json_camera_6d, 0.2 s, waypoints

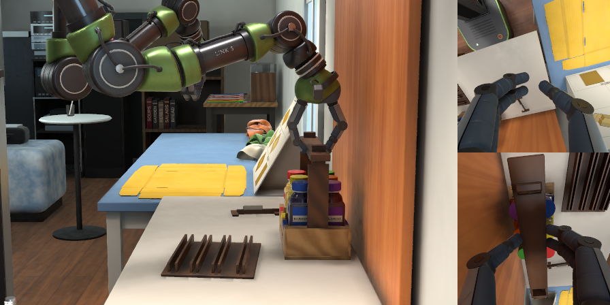R 175 -15 1468, -1 99 17, -100 -1 1, 32, tips 0 -25 145, 12 24 146, -12 24 146. L -92 -155 1925, 0 99 15, 40 -14 91, 15, tips 0 16 145, 12 -15 146, -12 -15 146. Base. Camera 425, 0 -99 -15
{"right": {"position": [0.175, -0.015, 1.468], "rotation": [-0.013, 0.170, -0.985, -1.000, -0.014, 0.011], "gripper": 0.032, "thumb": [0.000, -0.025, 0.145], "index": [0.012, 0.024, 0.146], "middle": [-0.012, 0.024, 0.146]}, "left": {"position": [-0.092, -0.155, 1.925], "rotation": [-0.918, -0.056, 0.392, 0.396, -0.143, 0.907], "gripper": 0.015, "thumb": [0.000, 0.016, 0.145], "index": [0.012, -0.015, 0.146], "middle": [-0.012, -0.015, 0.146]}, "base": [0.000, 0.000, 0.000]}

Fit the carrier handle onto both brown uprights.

{"right": {"position": [0.175, -0.008, 1.468], "rotation": [-0.013, 0.171, -0.985, -1.000, -0.013, 0.011], "gripper": 0.017, "thumb": [0.000, -0.005, 0.139], "index": [0.012, 0.006, 0.140], "middle": [-0.012, 0.006, 0.140]}, "left": {"position": [-0.092, -0.155, 1.925], "rotation": [-0.918, -0.056, 0.392, 0.396, -0.142, 0.907], "gripper": 0.015, "thumb": [0.000, 0.017, 0.145], "index": [0.012, -0.016, 0.146], "middle": [-0.012, -0.015, 0.146]}, "base": [0.000, 0.000, 0.000]}
